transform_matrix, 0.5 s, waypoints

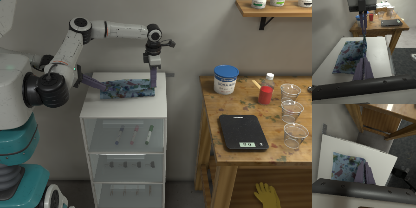R 454 -563 292, 5 1 -100, -99 -14 -5, 5. L 416 -331 296, 20 -79 -57, -97 -25 0, 4. Camera -826 -576 1095, 81 0 -58, 0 -100 0
right matrix: 0.145 -0.988 0.051 0.454 -0.989 -0.145 0.006 -0.563 0.002 -0.051 -0.999 0.292; gripper: 0.005
left matrix: 0.145 -0.969 0.201 0.416 -0.556 -0.248 -0.794 -0.331 0.819 0.003 -0.574 0.296; gripper: 0.004

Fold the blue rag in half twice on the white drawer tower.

right matrix: 0.145 -0.979 0.144 0.538 -0.989 -0.144 0.017 -0.546 0.004 -0.144 -0.990 0.283; gripper: 0.000
left matrix: 0.237 -0.912 0.335 0.496 -0.521 -0.410 -0.749 -0.315 0.820 0.003 -0.572 0.287; gripper: 0.000
